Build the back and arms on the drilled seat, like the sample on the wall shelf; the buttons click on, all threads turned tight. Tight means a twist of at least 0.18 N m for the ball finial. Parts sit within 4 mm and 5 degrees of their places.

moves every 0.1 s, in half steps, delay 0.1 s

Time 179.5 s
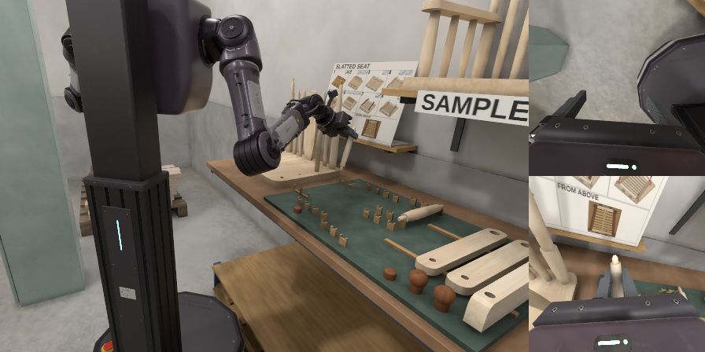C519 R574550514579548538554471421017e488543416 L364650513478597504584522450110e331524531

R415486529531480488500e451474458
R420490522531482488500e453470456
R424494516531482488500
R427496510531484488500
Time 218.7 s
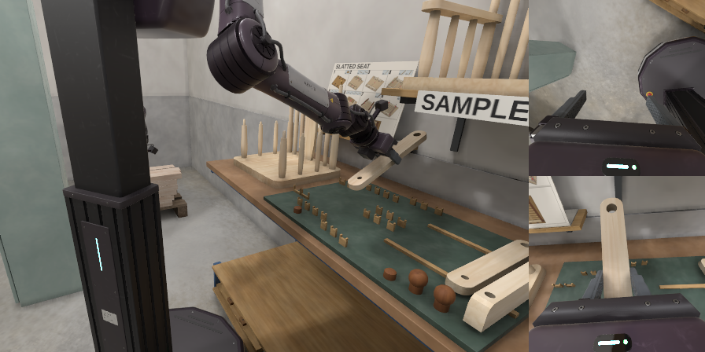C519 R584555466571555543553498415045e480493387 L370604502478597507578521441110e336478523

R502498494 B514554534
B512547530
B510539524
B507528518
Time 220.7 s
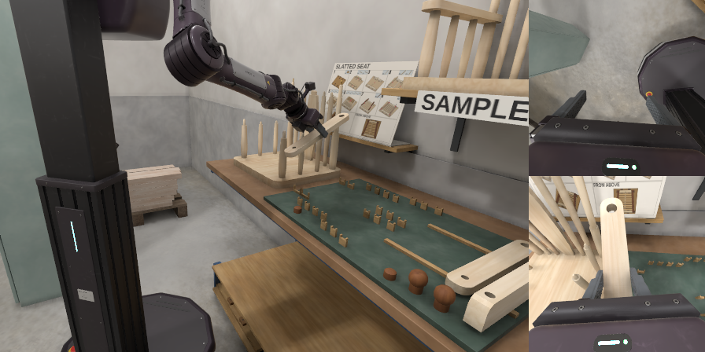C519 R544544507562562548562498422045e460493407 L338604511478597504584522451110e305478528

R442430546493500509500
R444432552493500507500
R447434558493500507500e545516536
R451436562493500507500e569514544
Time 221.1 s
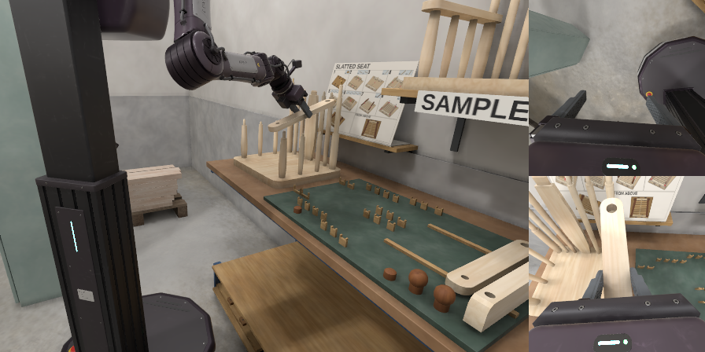C519 R531529518558569544562498422045e465496412 L338604511478597504584522451110e305478528

R456440569496498506500e586510555
R460444575498498504500e593506570
R468446580498498502500
R471450584
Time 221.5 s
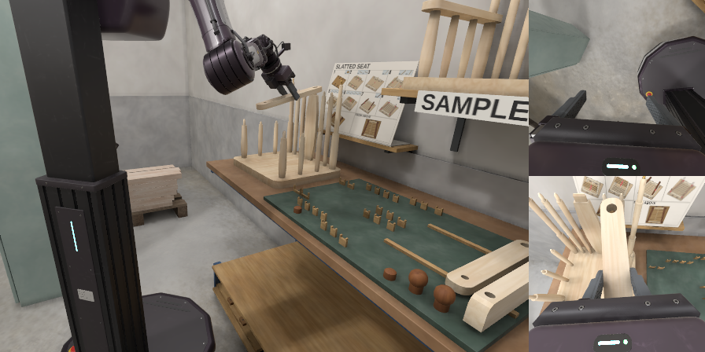C519 R522516535555572542563497422045e485497427 L338604511478597504584522451110e305478528

R473454588500498500500
R475456588500498502500
R473456588498498504500
R471456588496500504500
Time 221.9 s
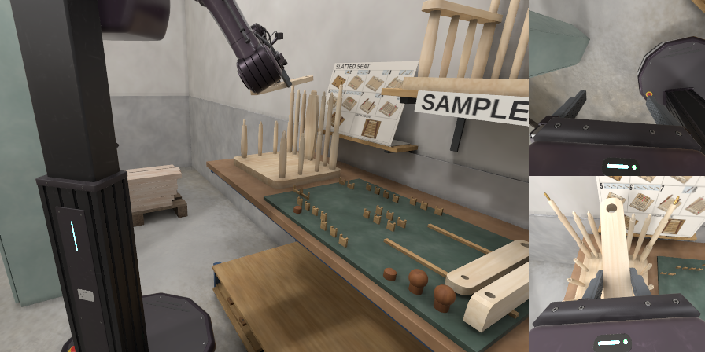C519 R517507554554574541563497423045e494497450 L338604511478597504584522451110e305478528

R469456588496502504500
R467458588495506508500
R463462585491510511500
R461464581489512513500
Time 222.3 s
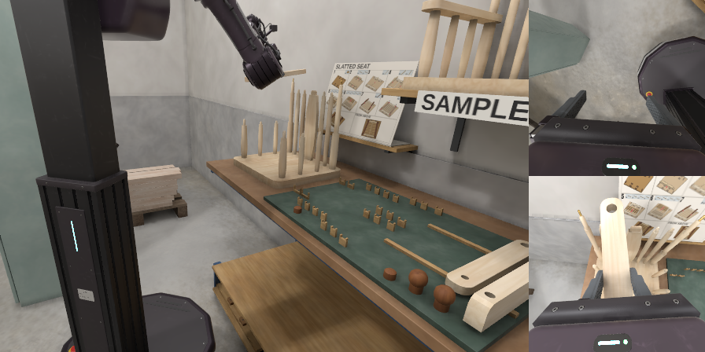C519 R510499574552578535560496420045e494493477 L338604511478597504584522451110e305478527

R462466575489512513500
R465472567489512511500
R478486552491510509500
R493500538495508508500
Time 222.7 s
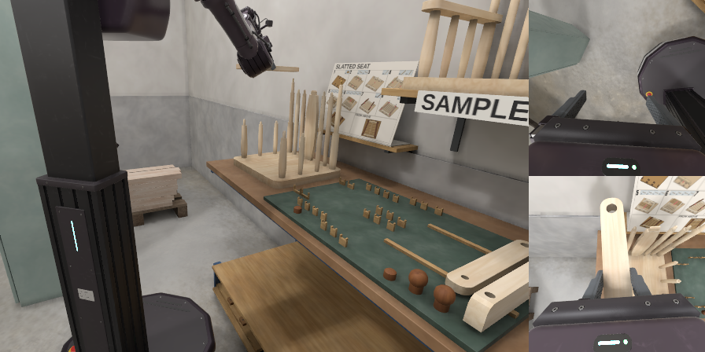C519 R503493591547585522553493415045e487485499 L338604511478597504584521451110e305478527

R508512525
R517516517500502502500
R513510507
hold
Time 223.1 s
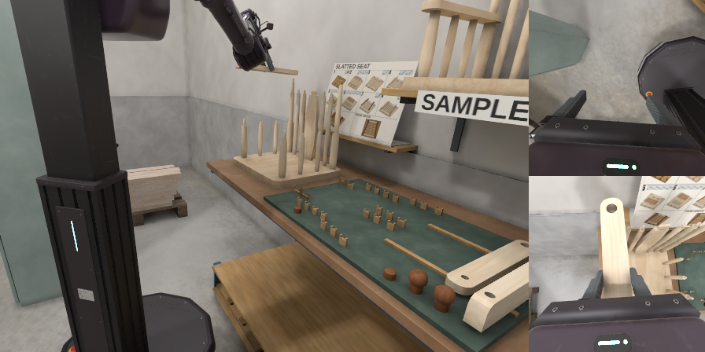C519 R504496596545587519550493414045e485483502 L338604511478597504584522451110e305478527

hold
hold
hold
hold
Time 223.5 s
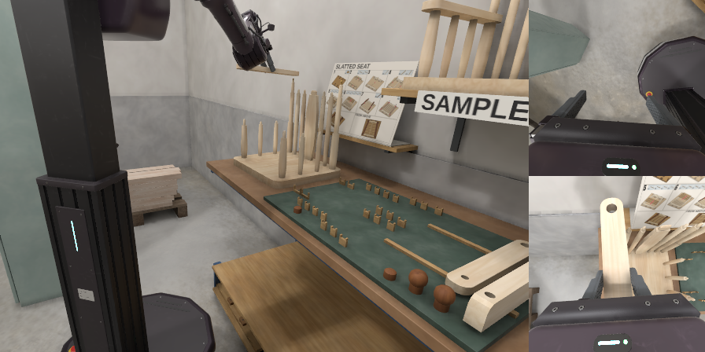C519 R505496597545587519550493414045e485483502 L338604511478597504584521451110e305478527

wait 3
R500498496
hold
hold
R500496496
hold
R500500496
R500514498496500502500
R502528500490500503500
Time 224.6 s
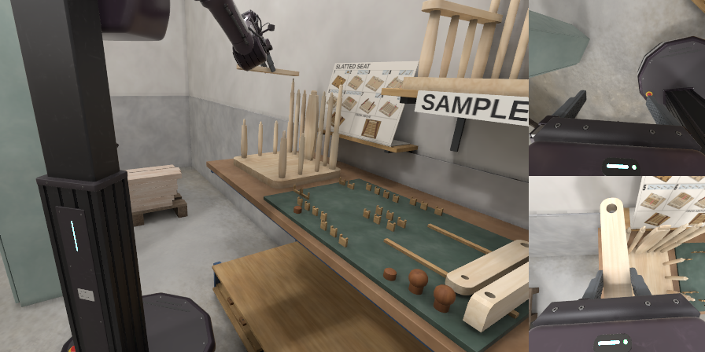C519 R505498596544588518550492414045e485483502 L338604511478597504584521451110e305478527

R502534502490500503500
R502536504492500501500
R502534506494500502500
R502526506496500502500
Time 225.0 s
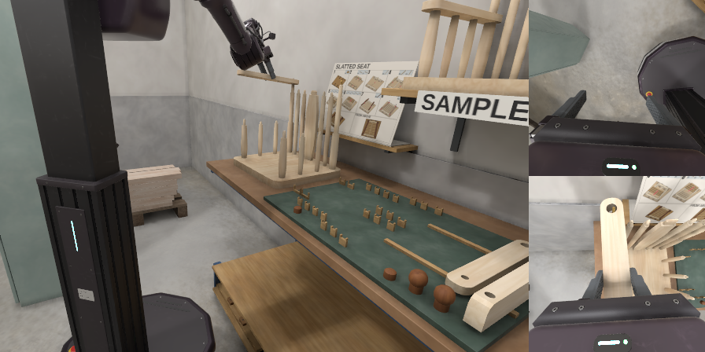C519 R505506598543590512550487415045e482482504 L338604511478597504584521451110e305478527

R500520502
R500518500
R500518498500500500500
R500518498
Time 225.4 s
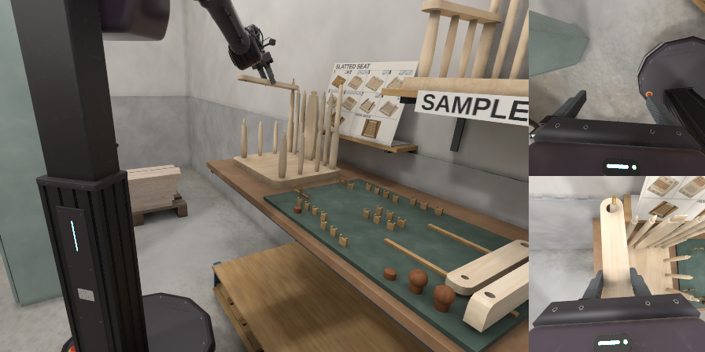C519 R506511599542590511550486415045e481483505 L338604511478597504584521451110e305478527

R500514498498500500500
R498508498496500502500
R500496498492502503500
R500490498486502505500
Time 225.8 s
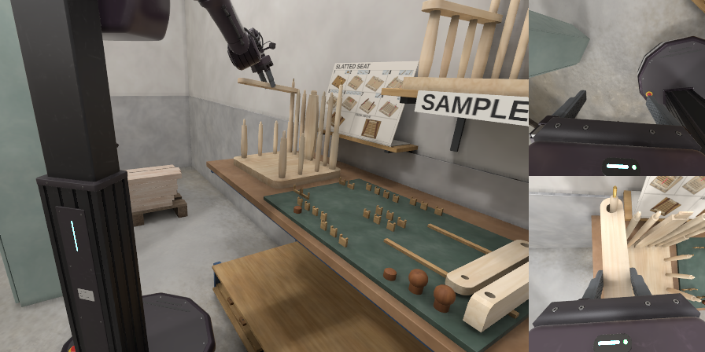C519 R505513599542591507550484415045e480481506 L338604511478597504584522451110e305478527

R500490498488502505500
R498492498492502503500
R498498494500500500500
R499504488508498497500
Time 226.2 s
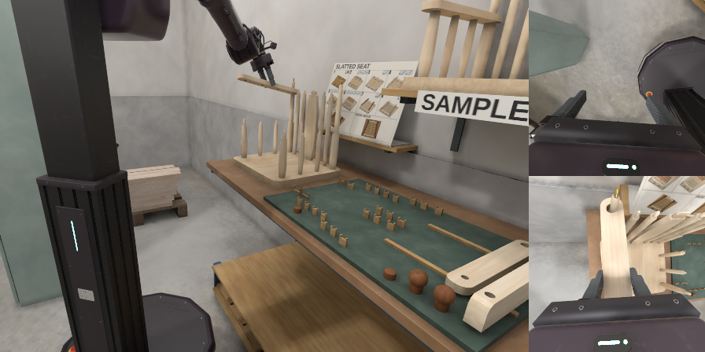C519 R505512599540592501550480416045e479479509 L338604511478597504584521451110e305478527

R499508484512498497500
R499508486512498497500
R501512490512500495500
R501516492514500495500
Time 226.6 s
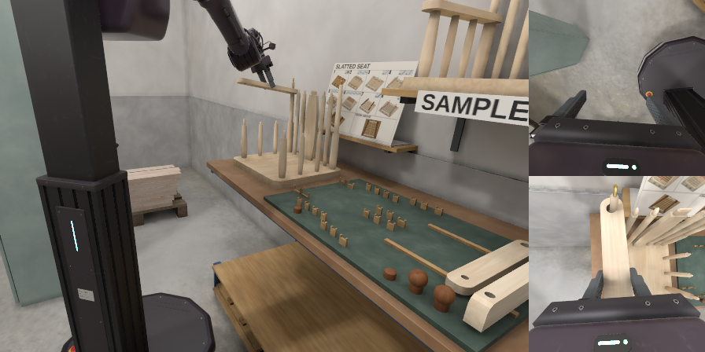C519 R505514597543590510550486415045e481484503 L338604510478597504584522451110e305478527

R498518494516498495500
R498518494516498495500
R500516494516500497500
R500512494514500497500
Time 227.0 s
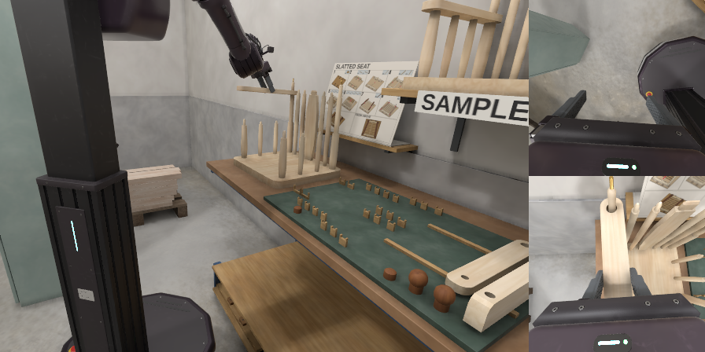C519 R505519596545587521551495414045e483490496 L338604511478597504584521451110e305478527

R500506494
hold
hold
hold
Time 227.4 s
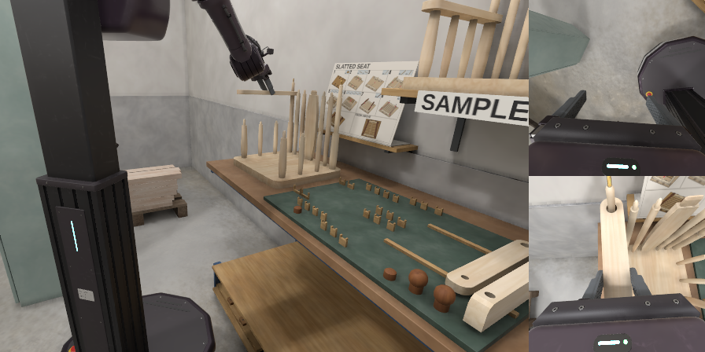C519 R505520596546585524551497414045e483491494 L338604511478597504584521451110e305478527

hold
hold
R500510498504500500500
R500526500506500500500
R500544498506500500500
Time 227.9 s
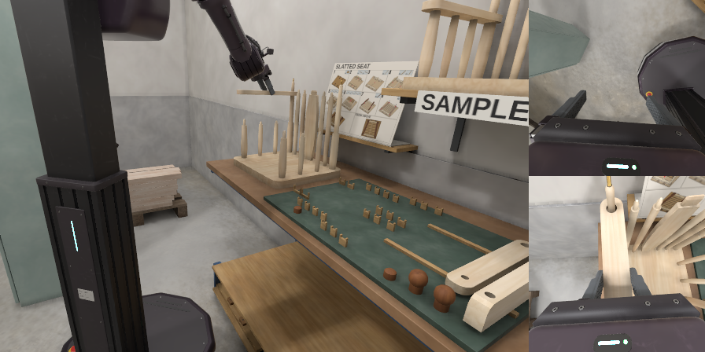C519 R505522596546585525551499414045e483492493 L338604511478597504584521451110e305478527

R500556498
R500560498
R498558496
R498552496
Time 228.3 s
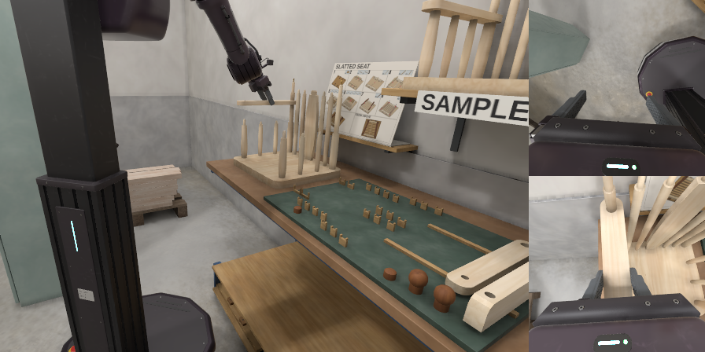C519 R505534596546585527551500414045e481494491 L338604511478597504584521451110e305478527

R498540496
R500520498
hold
hold
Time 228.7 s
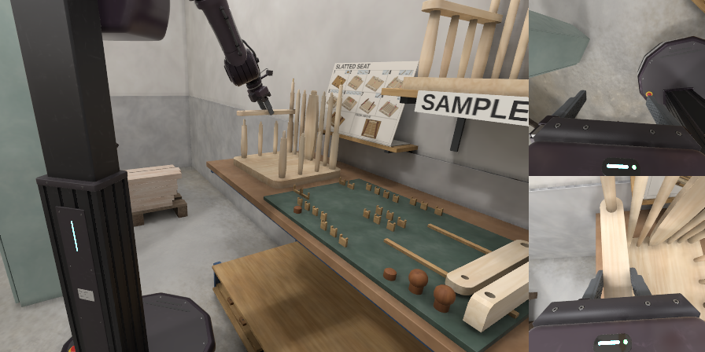C519 R505542596546585527551500414045e479495491 L338604511478597504584521451110e305478527

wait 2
R500500496
R500504496498500502500
R500508496
R498508496
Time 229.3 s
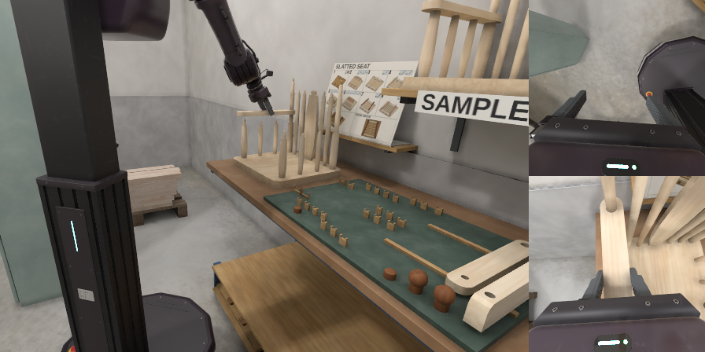C519 R505543596545585526551500414045e479495491 L338604511478597504584521451110e305478527

R498510496
R500510496
R500508496
R500508498
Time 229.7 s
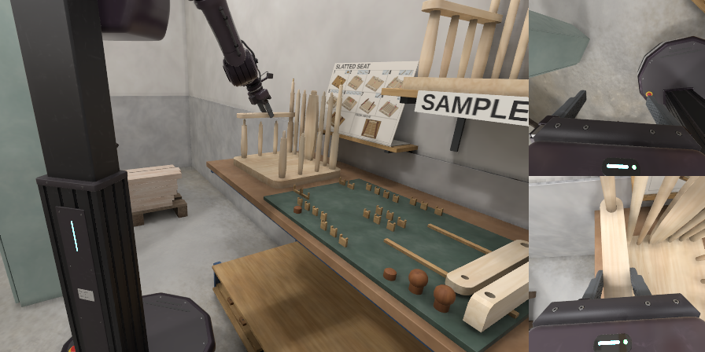C519 R505545596545585526551500414045e478495491 L338604511478597504584521451110e305478527

R498508498
R498508498
R500508496500500498500
R500508496
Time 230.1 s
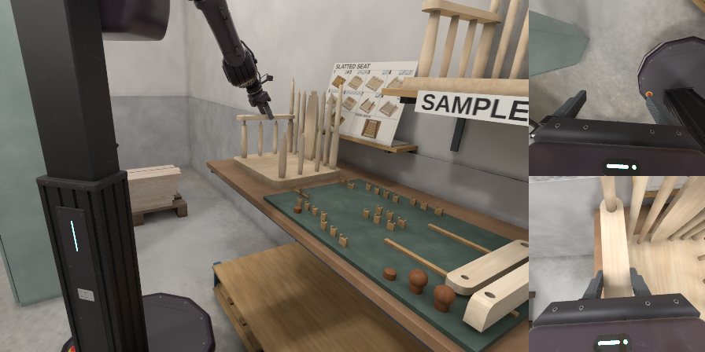C519 R505548596545585526551500414045e478495491 L338604511478597504584521451110e305478527

R500508496
R500510498
R500510498
R500508498
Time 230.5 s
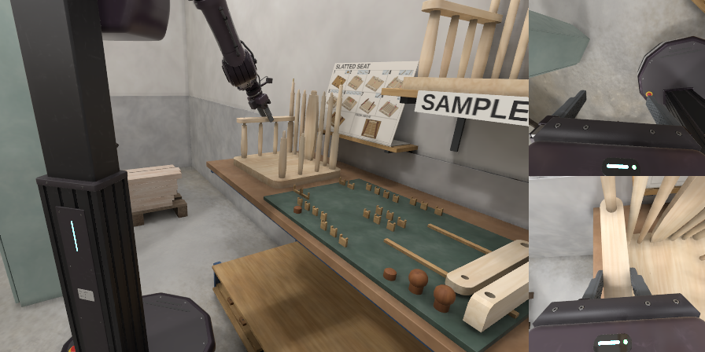C519 R505550596546585526551499414045e477495491 L338604511478597504584521451110e305478527

R500508496
R500506496
R500504496
hold
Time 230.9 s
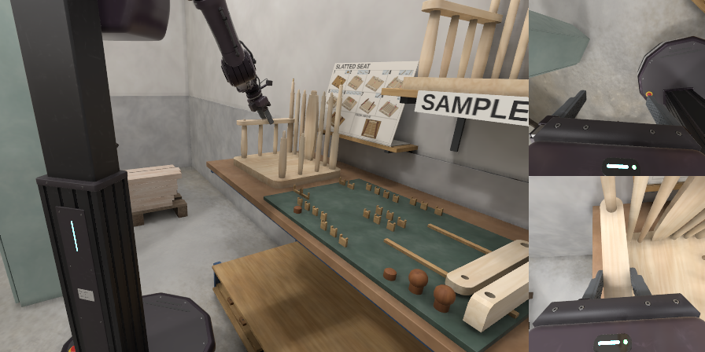C519 R505552596546585527551499414045e477495491 L338604511478597504584521451110e305478527

hold
hold
hold
R500500496500500500513
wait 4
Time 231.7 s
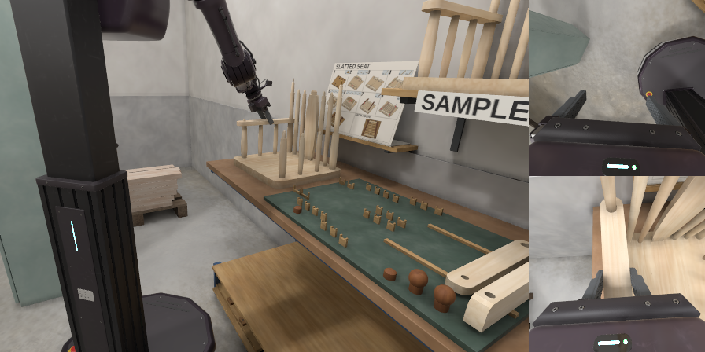C519 R505552596546585527551500414046e477495491 L338604511478597504584521451110e305478527

hold
R498492498
R494474496
R493454491
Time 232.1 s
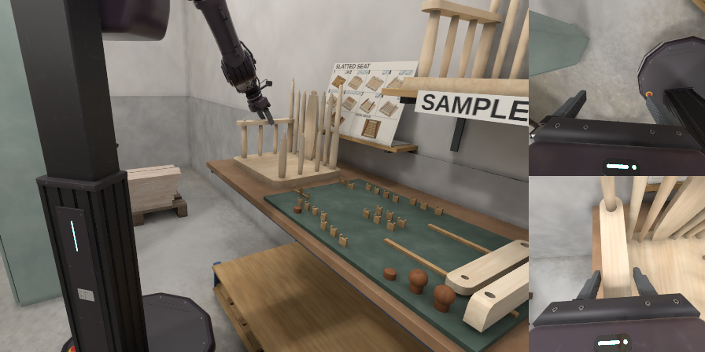C519 R505552596546585527551499414058e477495491 L338604511478597504584521451110e305478527

R493442485
R496442480
R504454470500500498500
R515468459502500496500
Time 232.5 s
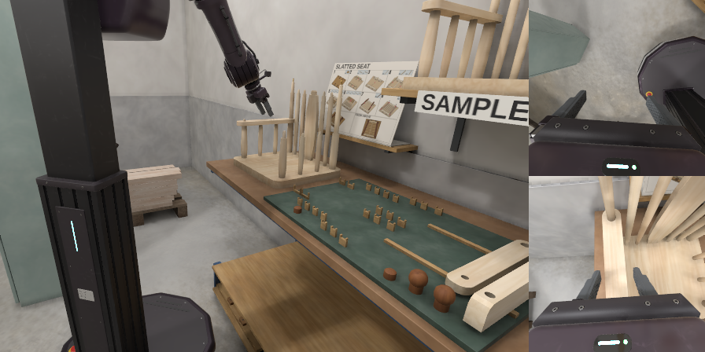C519 R503540593546584527551500414058e481496487 L338604511478597504584521451110e305478527

R529482444504498494500
R540490429505498492500
R549492418505498492500
R551492412505498492500
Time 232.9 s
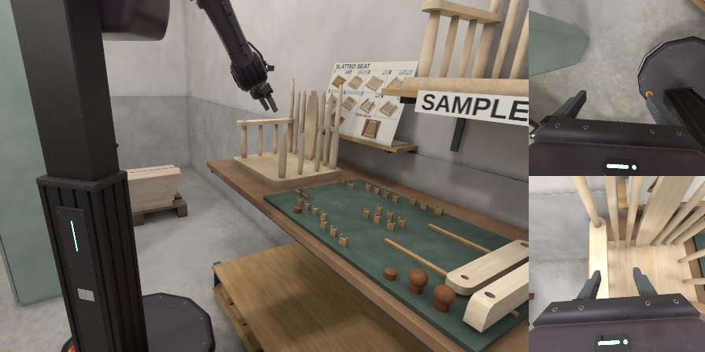C519 R510536580550581530552500415058e488499471 L338604511478597504584521451110e305478527

R553494410503498492500
R553494412502498494500
R553494412502500494500
R551494412502500494500
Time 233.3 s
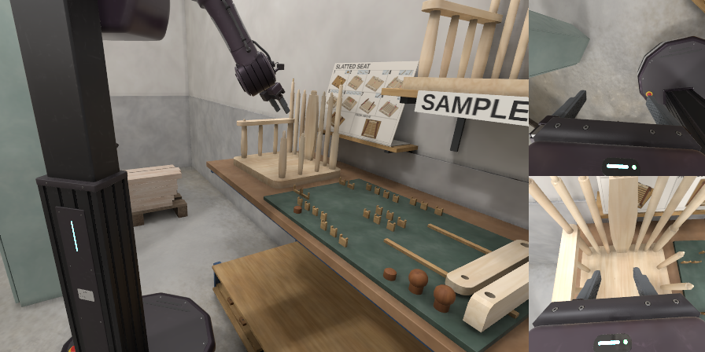C519 R522535560553578533554499416058e490500450 L338604511478597504584522451110e305478527

R551494412502500494500e481498416
R553494410502500496500e466500419
R553494412502498496500
R551500412502498494500
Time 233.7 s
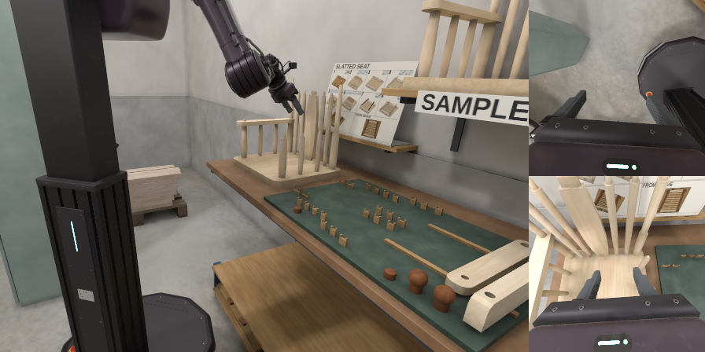C519 R533534541555576535554499416058e481500432 L338604511478597504584522451110e305478527

R549510412502498494500
R547520413505498492500
R545534415505498490500
R541546419507496489500
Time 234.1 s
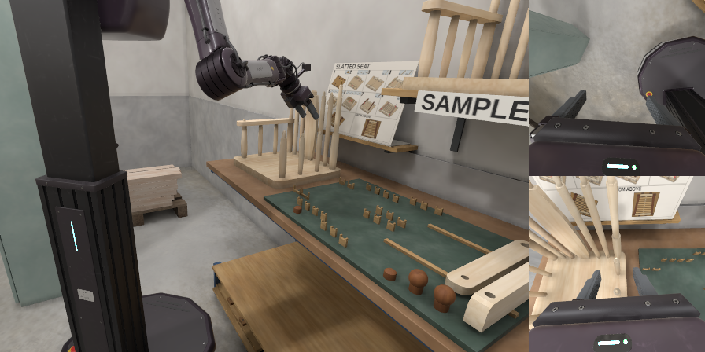C519 R544537522558572538556499417058e469499419 L338604511478597504584522451110e305478527

R534558426509494489500
R529566432509494489500
R523572440511496489500
R518576445511496487500
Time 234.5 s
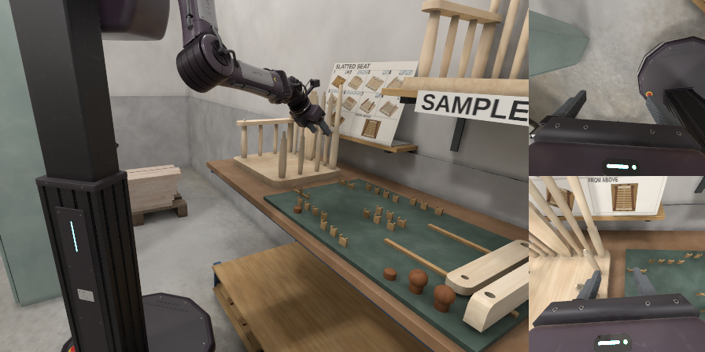C519 R551551506562564545559499419058e464495410 L338604511478597504584522451110e305478528

R512574455511494487500
R509566463509494491500
R506548472507496493500
R503530484504498494500
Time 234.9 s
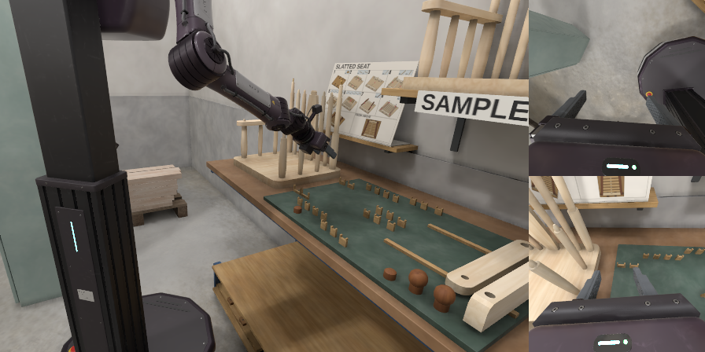C519 R554566497565555552562500422058e462495410 L338604511478597504584522451110e305478528

R499514492
hold
hold
hold
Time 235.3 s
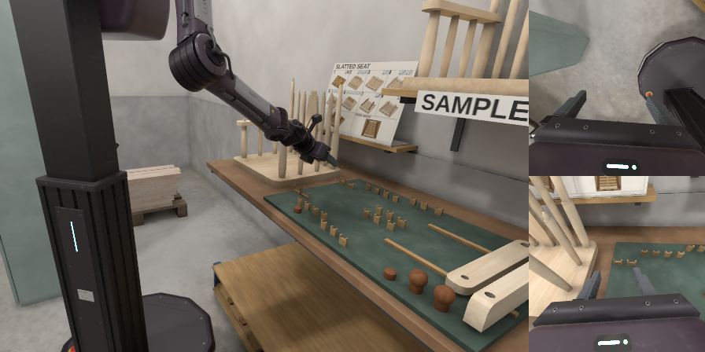C519 R554569496566554553563500422058e462495411 L338604511478597504584522451110e305478528

hold
hold
R500500500
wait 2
R498498500
B499496498
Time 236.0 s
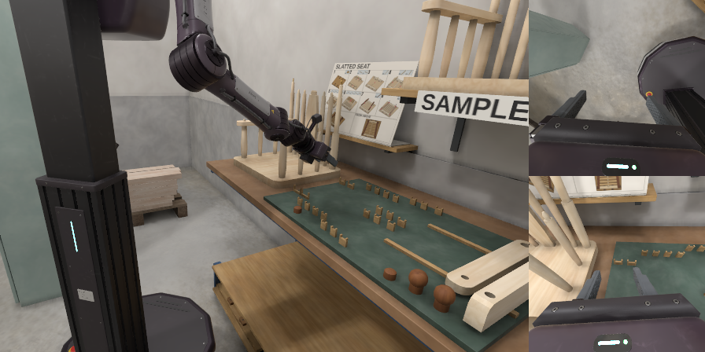C519 R554569496566554553563500422058e462496411 L338604511478597504584522451110e305478528

B495488493
B491476487
B487465481
B483457475
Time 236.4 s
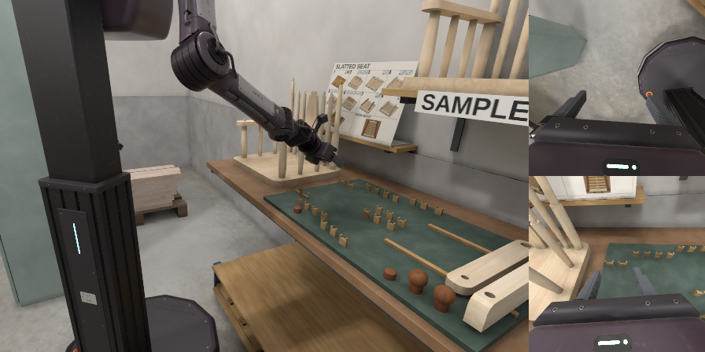C519 R563569485568553550560499420058e469496403 L348605507478597505583521448110e316478525

B480450471
B478446469
B477444468
B477444468
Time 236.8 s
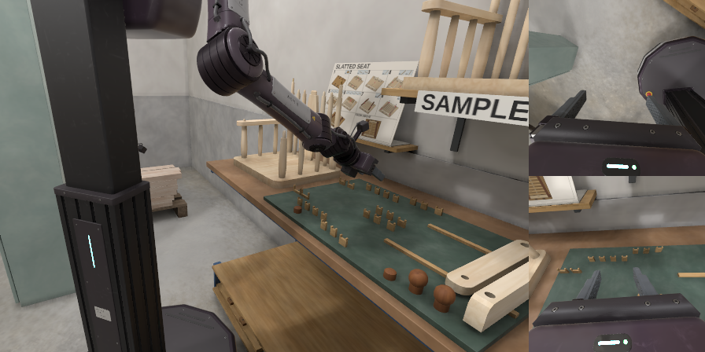C519 R587570454572554544552500415058e484495382 L375604496478597507577522440110e344478517

B479447470
B481452472
B484459476
B487467481
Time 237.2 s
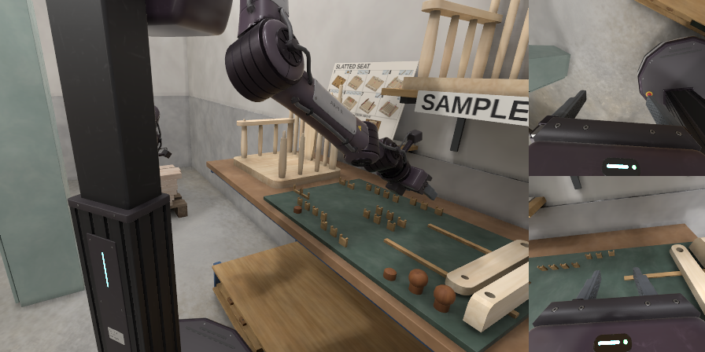C519 R606570423576554537544500410058e497496361 L398604484479597509572522434110e369478508

B491477487
B495488493
hold
hold
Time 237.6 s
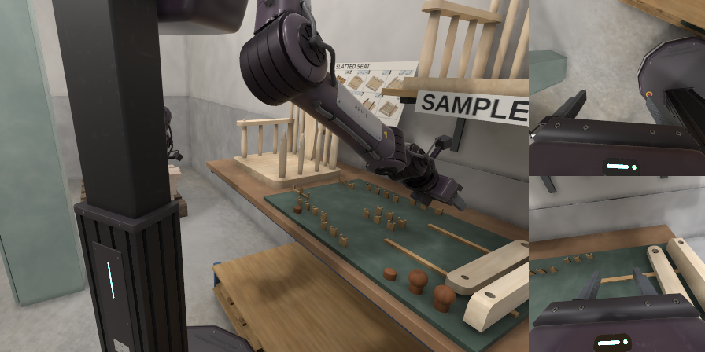C519 R610570414577554535542500409058e500495354 L404604480479597510570522432110e376478504

hold
hold
R504502494502500500500
hold
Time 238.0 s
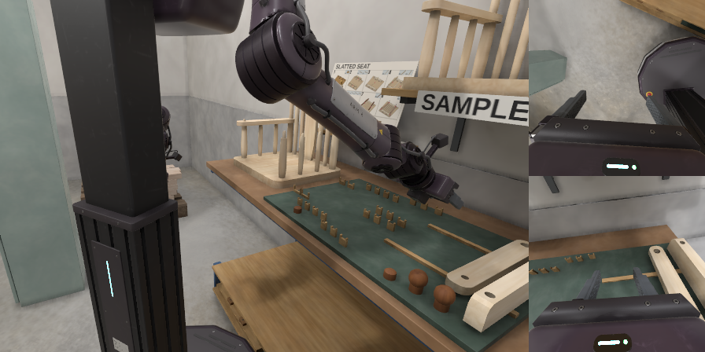C519 R610569415577553536542500409058e500496354 L404604481479597509570521432110e376478505

hold
hold
hold
R502506480498500506500
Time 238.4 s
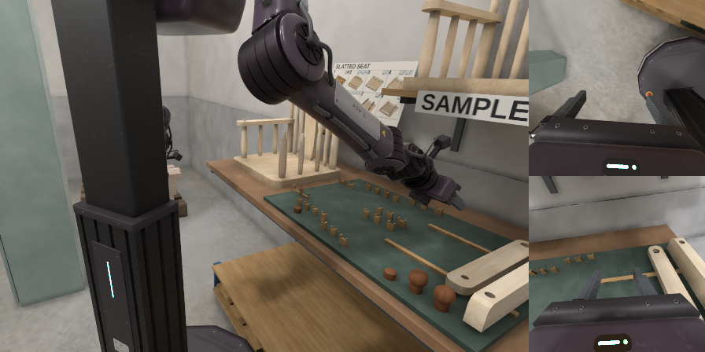C519 R610570414577553536542500409058e501496354 L404604480479597510570522432110e376478505

R507514458493500513500
R513522437490500519500
R516526421488500523500
R517526411486498527500
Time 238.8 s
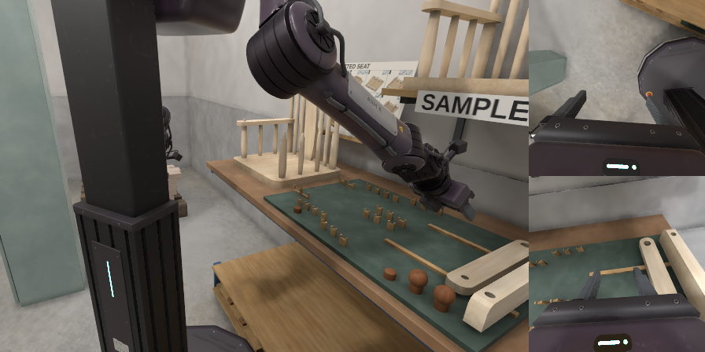C519 R613574402569565532542500409058e506492350 L404604480479597510570522432110e376478505

R515528409486496529500
R515528415488494527500
R512528427488494523500
R506522444491494517500
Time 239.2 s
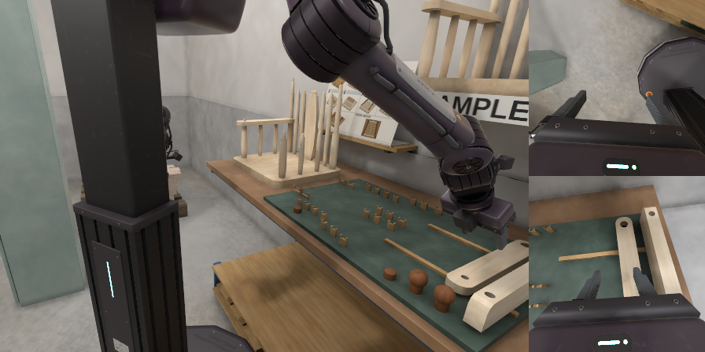C519 R616581384553581527546500411058e517486346 L404604480479597510570522432110e376478505

R503514464495496512500
R499506482
R498500494
hold
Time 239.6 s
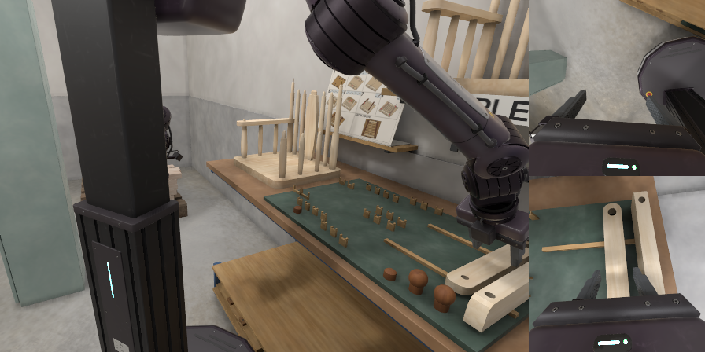C519 R617583379548584526547500412058e521485346 L404604480479597510570522432110e376478505

hold
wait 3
R506510506
R513524511
R519528514
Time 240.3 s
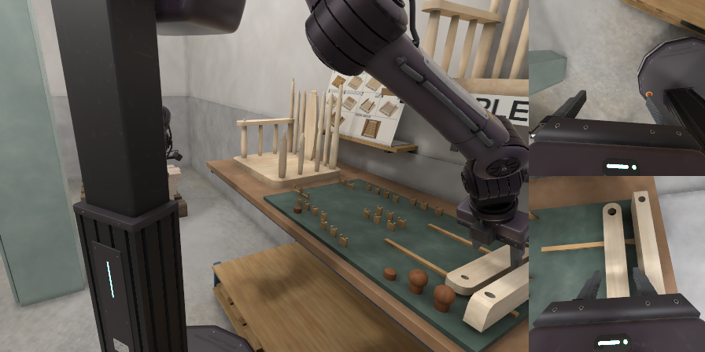C519 R618585380548584526547500412058e523486348 L404604480479597510570522432110e376478505

R519528512498500500500
R515526509
R510522505
R504510502
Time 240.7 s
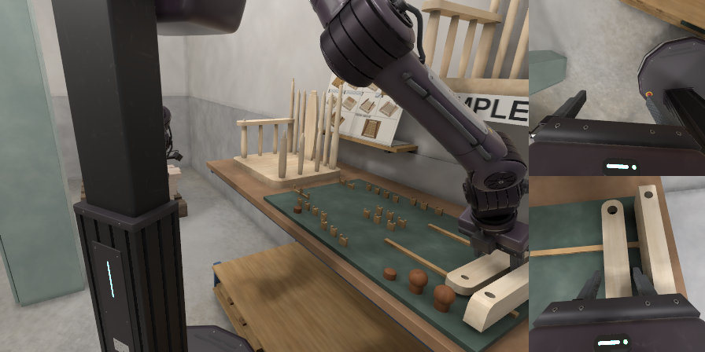C519 R622591382548584525547500412058e528489354 L404604480479597510570522432110e376478505

R500502500
hold
hold
R498496500500500500460
